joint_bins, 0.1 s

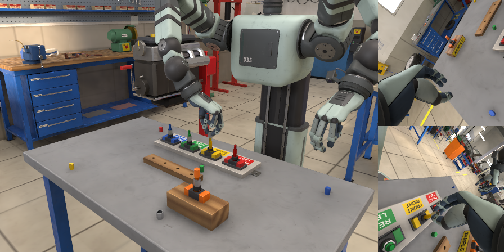R joints 124 5 30 102 -12 -30 -89, 410 24 95, 0 1 -100, -34 94 1, 7, tips 13 30 104, 20 49 105, 5 50 105, -8 36 47. L joints 146 8 -44 124 -46 2 -44, 433 349 152, -1 0 -100, -97 26 1, 22, tips 12 -22 105, 20 -56 105, 5 -56 105, -9 -34 55. Torso joints 767. Base. Camera 1074 538 411, -70 -63 -34, -67 74 0

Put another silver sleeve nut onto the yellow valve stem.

127 128 128 128 128 129 127 0 128 128 128 128 128 128 128 128 128 128 128 128 128 128 128 128 128 128 128 68 128 128 128 128 128 128 128 128 128 128 128 128 128 128 128 128
